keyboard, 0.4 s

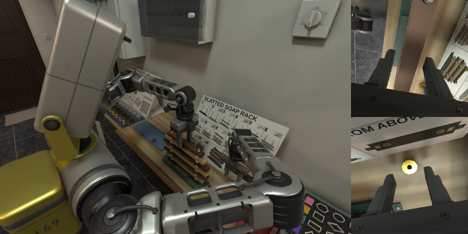R 227 590 480, -1 100 0, 66 1 -75, 44. L 31 464 559, 0 100 0, 75 0 66, 44. Base. Camera 1425, -1 52 85, 100 1 0

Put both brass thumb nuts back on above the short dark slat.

L> a1 r22 w2 e1
